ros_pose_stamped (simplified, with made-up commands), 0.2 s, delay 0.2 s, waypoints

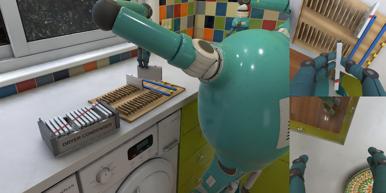R 311 -348 202, 1 1 -100, 84 54 1, 126, tips 0 -75 146, 12 74 147, -12 74 147. L 358 241 182, 1 0 -100, 63 -77 1, 5, tips 0 13 145, 12 -9 146, -12 -10 146. Base. Camera -514 767 525, 77 -46 -45, -52 -85 -3
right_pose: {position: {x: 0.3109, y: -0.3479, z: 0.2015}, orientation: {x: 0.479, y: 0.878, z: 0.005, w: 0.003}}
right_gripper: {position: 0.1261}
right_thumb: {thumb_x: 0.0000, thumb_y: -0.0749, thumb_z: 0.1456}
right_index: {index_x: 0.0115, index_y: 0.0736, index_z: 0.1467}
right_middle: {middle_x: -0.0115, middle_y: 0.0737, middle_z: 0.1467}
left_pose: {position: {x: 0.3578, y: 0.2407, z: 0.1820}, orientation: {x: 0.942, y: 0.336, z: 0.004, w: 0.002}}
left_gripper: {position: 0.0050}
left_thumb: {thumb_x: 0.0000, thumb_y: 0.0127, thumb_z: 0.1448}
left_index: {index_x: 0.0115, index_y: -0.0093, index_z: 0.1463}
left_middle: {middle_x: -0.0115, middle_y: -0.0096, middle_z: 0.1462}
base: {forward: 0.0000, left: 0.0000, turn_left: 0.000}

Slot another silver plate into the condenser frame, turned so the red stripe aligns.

right_pose: {position: {x: 0.3109, y: -0.3474, z: 0.2016}, orientation: {x: 0.479, y: 0.878, z: 0.005, w: 0.002}}
left_pose: {position: {x: 0.3431, y: 0.2774, z: 0.1840}, orientation: {x: 0.876, y: 0.483, z: 0.002, w: -0.003}}
left_gripper: {position: 0.0000}
left_thumb: {thumb_x: 0.0000, thumb_y: 0.0003, thumb_z: 0.1394}
left_index: {index_x: 0.0115, index_y: 0.0005, index_z: 0.1425}
left_middle: {middle_x: -0.0115, middle_y: -0.0006, middle_z: 0.1425}
base: {forward: -0.0001, left: -0.0003, turn_left: 0.000}
